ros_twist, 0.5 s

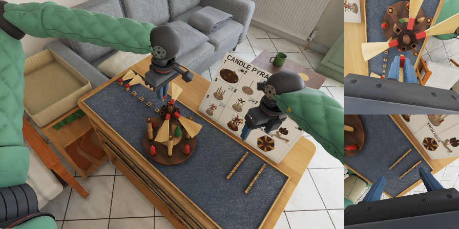R 717 -144 987, 0 0 -100, 84 -55 0, 80. L 615 176 1034, 0 6 -100, -100 7 0, 11. Camera 244 -160 1566, 48 38 -79, 63 -77 2

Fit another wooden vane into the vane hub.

right_twist: {linear: {x: 0.000, y: 0.000, z: 0.000}, angular: {x: 0.00, y: 0.00, z: 0.00}}
right_gripper: {position: 0.080}
left_twist: {linear: {x: -0.006, y: -0.017, z: -0.018}, angular: {x: -0.01, y: 0.00, z: 0.01}}
left_gripper: {position: 0.000}
